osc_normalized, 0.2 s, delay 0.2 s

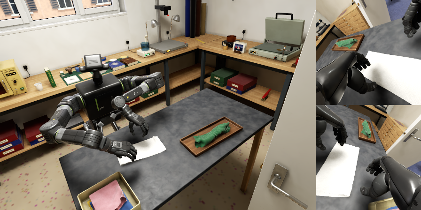R 627 -120 100, -15 15 -98, 49 87 5, 48, tips 15 16 124, 21 78 125, 4 78 125, -13 79 121, -28 80 109. L 517 19 86, 7 -4 -100, -81 -59 -3, 51, tips 15 -14 124, 21 -80 125, 4 -80 125, -13 -80 121, -27 -82 109. Base. Camera 1292 -344 823, -70 47 -54, 59 80 -8

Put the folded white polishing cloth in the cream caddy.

[0.003, 0.001, -0.007, 0.002, 0.003, 0.053, 0.01, 0.000, 0.000, 0.000, 0.000, 0.000, 0.000, 0.000, 0.000, 0.000, 0.000, 0.000, 0.000, 0.000, 0.000, 0.000, -0.003, -0.026, -0.059, 0.000, 0.000, 0.199, -0.05, 0.000, 0.000, 0.000, 0.000, 0.000, 0.000, 0.000, 0.000, 0.000, 0.000, 0.000, 0.000, 0.000, 0.000, 0.000, 0.000, 0.000, 0.000]
